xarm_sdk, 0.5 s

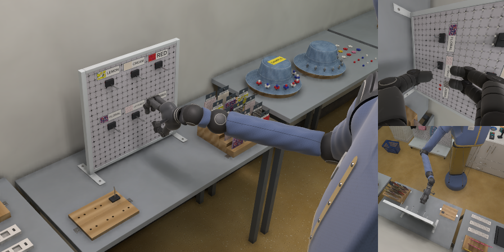R 852 -624 1052, 79 -40 -47, 43 -20 88, 34, tips 0 -29 158, 15 27 160, -15 28 160. Base. Camera 221 834 2076, 26 -79 -56, -94 -34 5
arm.set_servo_cartesian([852.2, -623.8, 1052.4, 118.2, 0.6, 63.7])
arm.set_gripper_position(189)
arm.move_thumb(0.0, -29.0, 158.1)
arm.move_index(15.2, 27.2, 159.8)
arm.move_middle(-15.2, 27.6, 159.8)
base.move(0.0, 0.0, 0.0)

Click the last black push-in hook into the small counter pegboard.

arm.set_servo_cartesian([880.0, -527.1, 978.2, 135.5, 0.4, 64.1])
arm.set_gripper_position(190)
arm.move_thumb(0.0, -28.9, 158.2)
arm.move_index(15.2, 27.3, 159.8)
arm.move_middle(-15.2, 27.7, 159.7)
base.move(0.1, 0.0, 0.0)
